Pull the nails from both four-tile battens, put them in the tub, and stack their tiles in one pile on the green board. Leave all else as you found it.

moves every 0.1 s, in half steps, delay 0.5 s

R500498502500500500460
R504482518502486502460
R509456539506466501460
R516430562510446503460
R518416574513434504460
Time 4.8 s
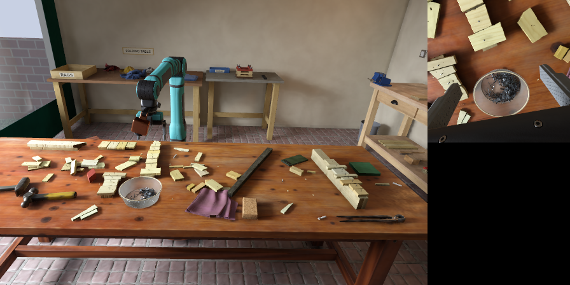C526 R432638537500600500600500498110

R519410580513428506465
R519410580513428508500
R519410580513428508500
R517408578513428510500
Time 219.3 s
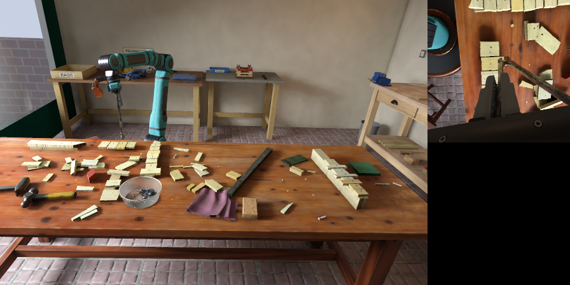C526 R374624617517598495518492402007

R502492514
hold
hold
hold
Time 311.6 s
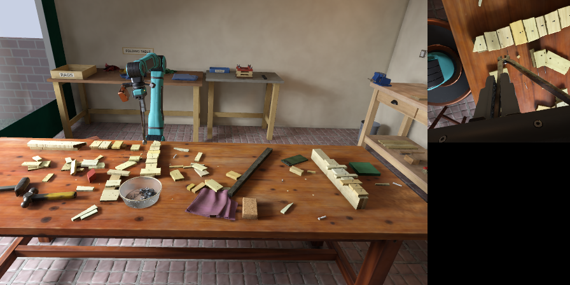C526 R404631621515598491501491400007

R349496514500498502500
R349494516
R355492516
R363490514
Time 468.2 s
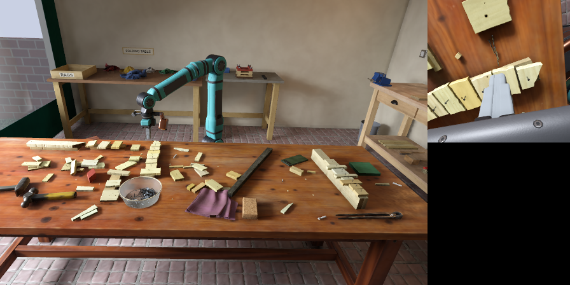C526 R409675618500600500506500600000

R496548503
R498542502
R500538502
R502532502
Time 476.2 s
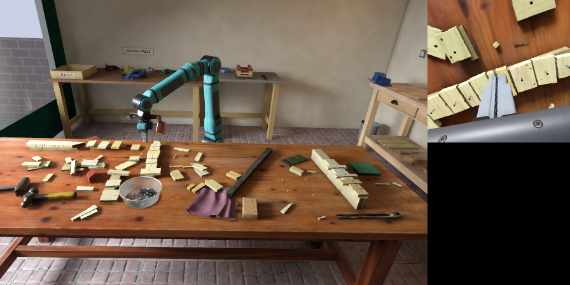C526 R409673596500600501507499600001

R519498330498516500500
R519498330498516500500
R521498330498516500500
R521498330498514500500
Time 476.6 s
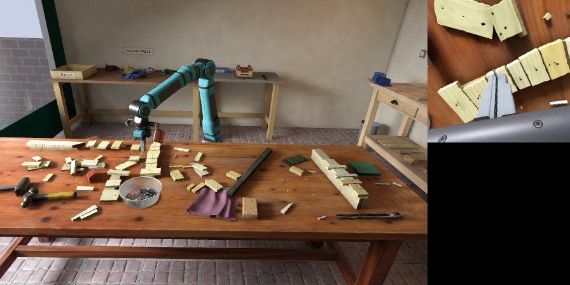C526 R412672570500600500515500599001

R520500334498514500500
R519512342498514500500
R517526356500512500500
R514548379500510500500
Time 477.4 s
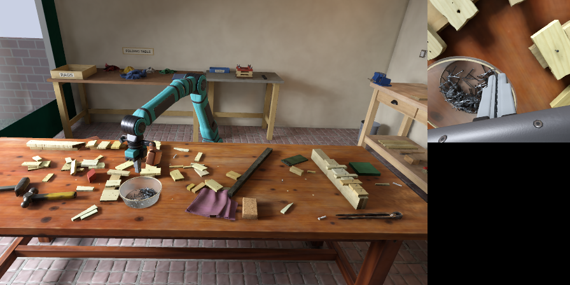C526 R418673518500600500531500595001

R503532496
hold
R502506502
hold
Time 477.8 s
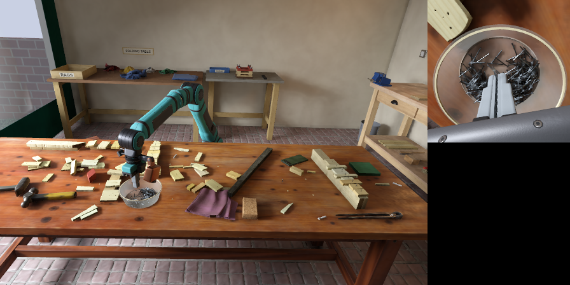C526 R419682501500600501535499594001

hold
hold
hold
hold
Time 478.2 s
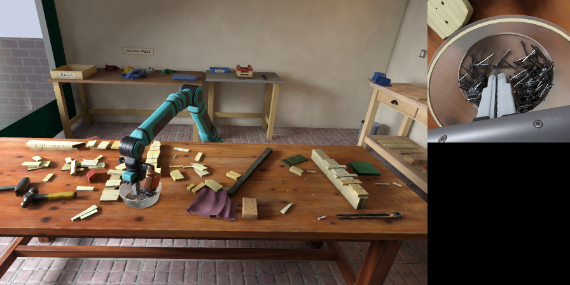C526 R420688499500600500536500593001

hold
hold
hold
hold
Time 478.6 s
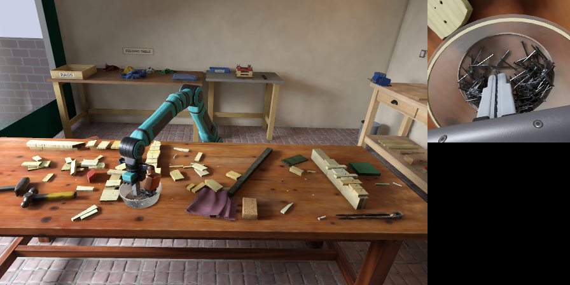C526 R420689499500600500536500593001

hold
hold
R500498502500500500524
hold
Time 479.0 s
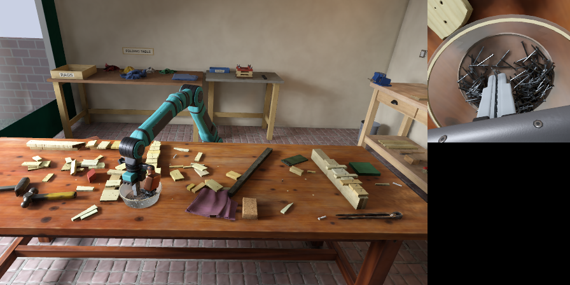C526 R420689499500600500536500593001

hold
R502496502
hold
hold
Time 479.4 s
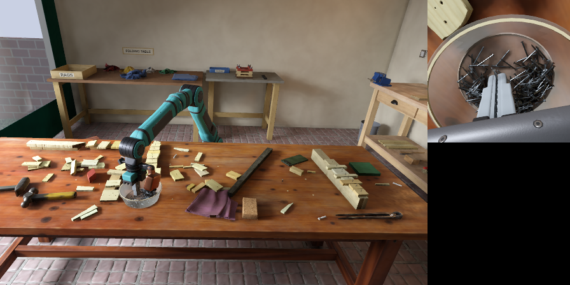C526 R420689499500600500536500593001

hold
hold
hold
hold
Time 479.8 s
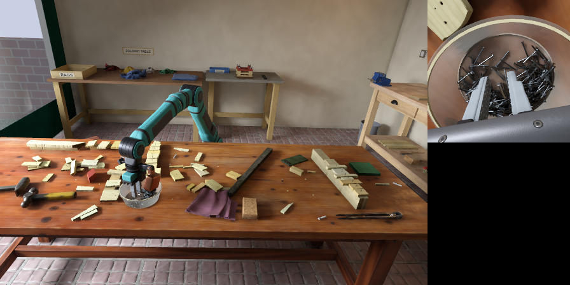C526 R420689499500600500536500593025

hold
hold
hold
hold
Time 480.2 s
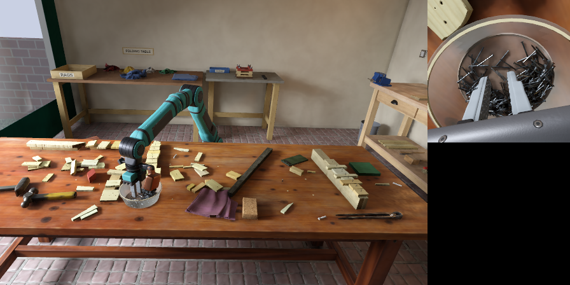C526 R420689499500600500536500593025

hold
hold
hold
hold
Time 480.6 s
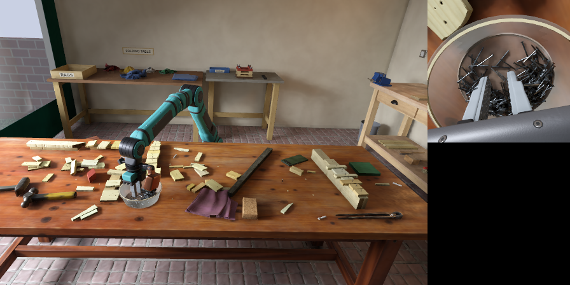C526 R420689499500600500536500593025

R499456508500502500500
R497418521500508500500
R495400549500518500500
R491412580500528500500
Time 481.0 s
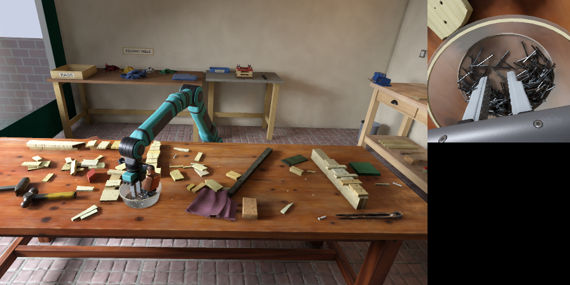C526 R420689499500600500536500593025

R486442609500540500500
R481462632500548500500
R482480648500554500500
R479488658500558500500
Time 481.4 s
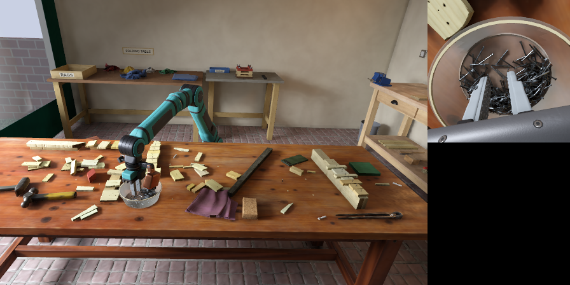C526 R419682500500600500538500593025

R480494664500558500500
R478496666500560500500
R480498666500560500500
R478498666500560500500
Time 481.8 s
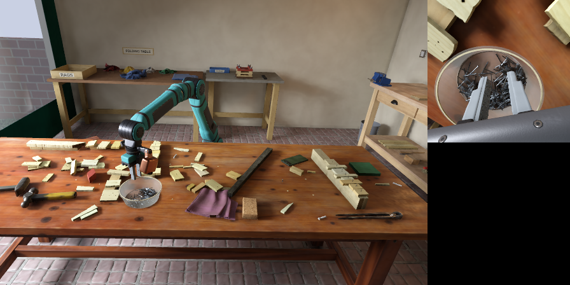C526 R417673516500600500556500583025

R480498664502560500500
R478496666502560500500
R478496664502560500500
R478496664500560502500
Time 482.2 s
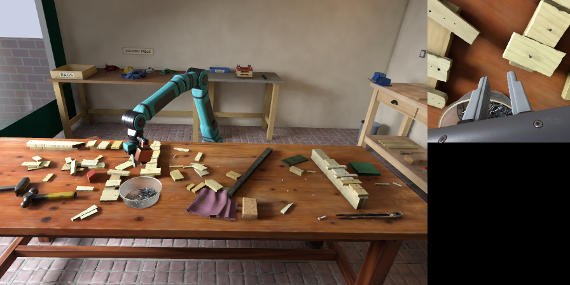C526 R413673541500600499579500561025

R480500664500560502500
R481504660500558502500
R482508652502552500500
R482512638502546500500
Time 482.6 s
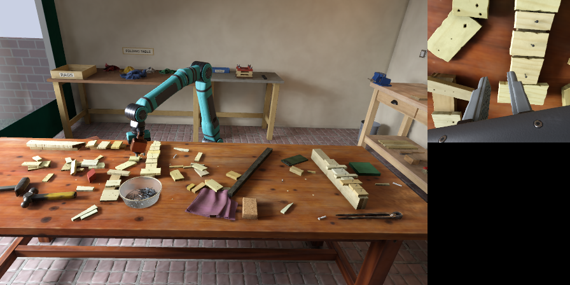C526 R410673563500600499593500537025

R487522611502536500500
R489530584502524500500
R493532555
R496528533500506502500
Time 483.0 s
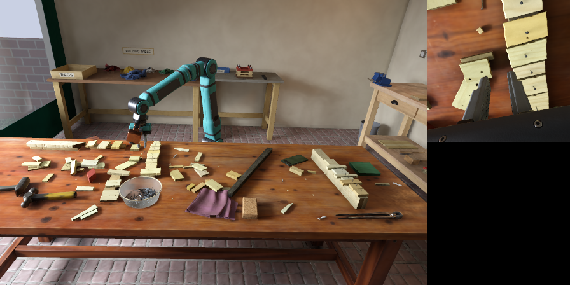C526 R406673588500600499600500505025

hold
R501508508
hold
hold
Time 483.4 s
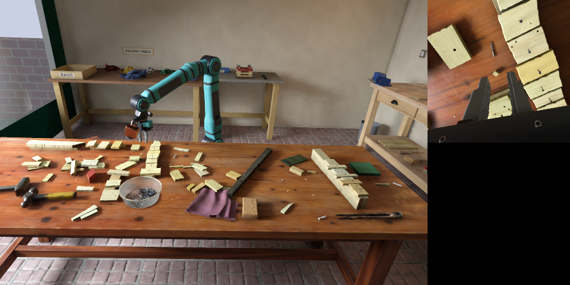C526 R404676607500600499599499483025

hold
hold
hold
hold
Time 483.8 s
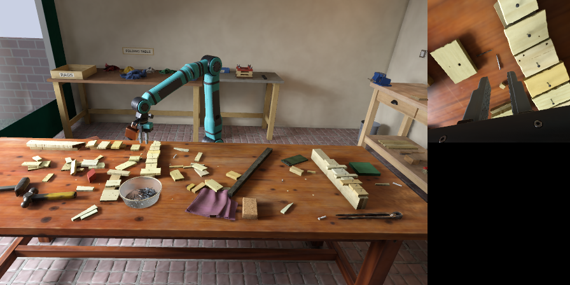C526 R403680611500600500598500480025

hold
hold
hold
hold
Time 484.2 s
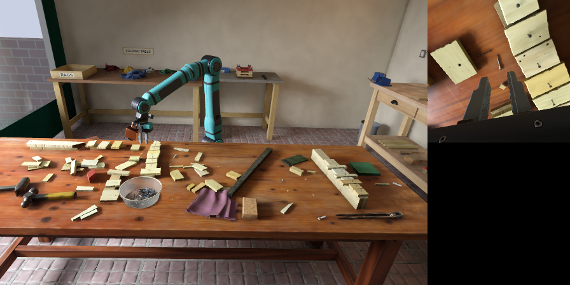C526 R403680611500600500598500480025

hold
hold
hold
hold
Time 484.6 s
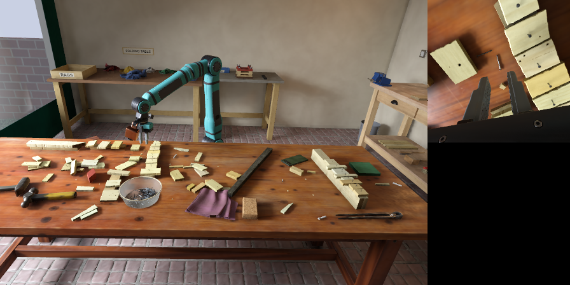C526 R403680611500600500598500480025

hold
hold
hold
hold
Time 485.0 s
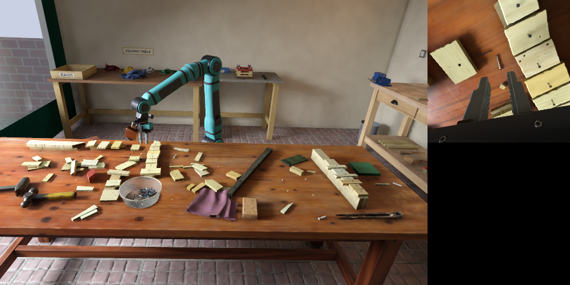C526 R403680611500600500598500480025

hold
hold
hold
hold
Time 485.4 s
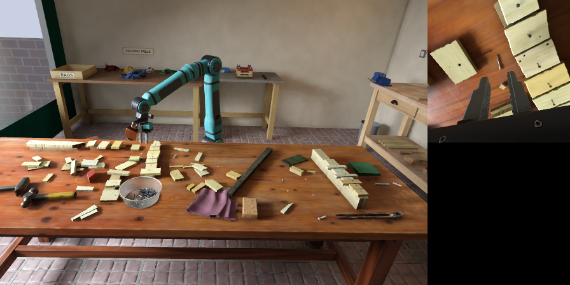C526 R403680611500600500598500480025

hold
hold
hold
R501518508500500500496
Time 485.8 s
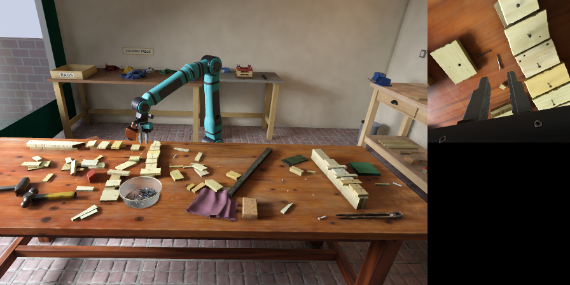C526 R403680611500600500598500480025

R502540512
R502552512502500500496
R503552510
R503546506500500500500
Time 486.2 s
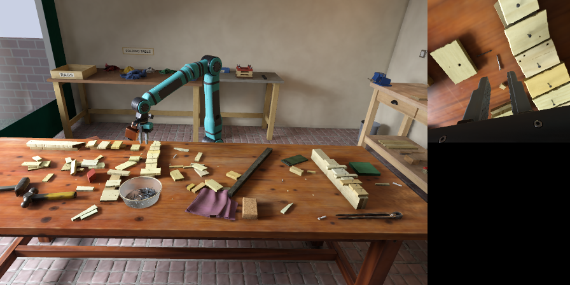C526 R403680611500600500598500480025

R503542504
R502536502
R502528502
R502518502
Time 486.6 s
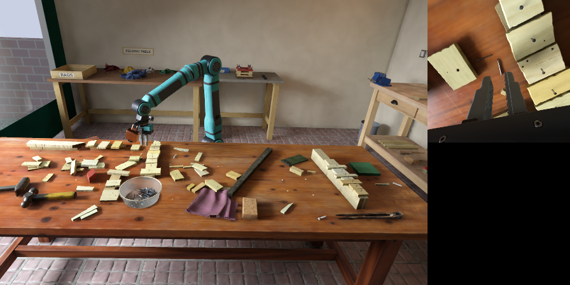C526 R403685612500600500598500480018

hold
hold
R500502502500500500496
hold
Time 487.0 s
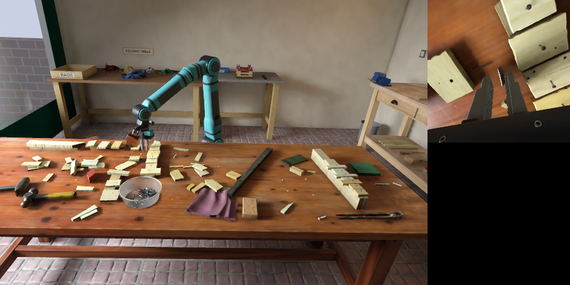C526 R403692613500600500598500480018

R500502502500500500497
hold
R502502502500500500497
hold
